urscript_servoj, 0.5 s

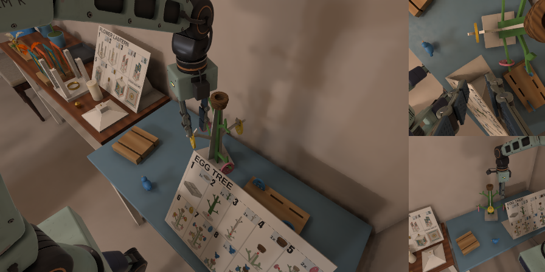R joints -16 11 -5 104 0 65 -64, 456 81 338, 1 -2 -100, 96 -26 1, 30. Torso joints 410. Base. Camera 189 -236 780, 45 47 -76, 73 -68 1
servoj([-0.2808, 0.1879, -0.0898, 1.8131, -0.0046, 1.1395, -1.1107])
rq_move(200)
set_torso([0.410])
set_base([0.000, 0.000, 0.0000])

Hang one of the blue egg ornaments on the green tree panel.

servoj([-0.1104, 0.2715, -0.1440, 1.7977, -0.0073, 1.0786, -1.5287])
